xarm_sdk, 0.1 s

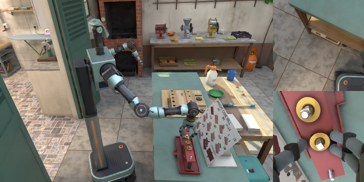R 489 -609 138, -3 1 -100, -78 62 3, 35, tips 0 -26 145, 12 26 147, -12 25 146. L 542 488 253, 44 0 -90, 0 -100 0, 126, tips 0 75 145, 12 -74 147, -12 -74 147. Base. Camera -114 -1379 1100, 26 81 -53, 94 -33 -4
right.set_servo_cartesian([489.3, -609.2, 138.4, 178.2, -0.4, -128.5])
right.set_gripper_position(234)
right.move_thumb(0.0, -26.4, 144.9)
right.move_index(11.5, 25.6, 146.7)
right.move_middle(-11.5, 25.3, 146.4)
left.set_servo_cartesian([541.9, 488.3, 253.2, 179.9, -26.0, 0.0])
left.set_gripper_position(850)
left.move_thumb(0.0, 75.1, 145.4)
left.move_index(11.5, -74.1, 146.5)
left.move_middle(-11.5, -74.1, 146.5)
base.move(0.0, 0.0, 0.0)

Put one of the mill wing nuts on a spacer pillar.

right.set_servo_cartesian([489.5, -609.1, 141.4, 178.2, -0.4, -128.5])
right.set_gripper_position(231)
right.move_thumb(0.0, -25.0, 144.9)
right.move_index(11.5, 23.8, 146.7)
right.move_middle(-11.5, 23.4, 146.3)
left.set_servo_cartesian([542.0, 488.2, 253.1, 179.9, -26.1, 0.0])
